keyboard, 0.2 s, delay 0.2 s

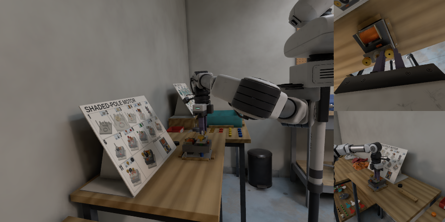R 144 205 810, -1 100 0, 48 0 88, 24. Base. Camera 304, -1 13 99, 100 7 0

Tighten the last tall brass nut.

> z15
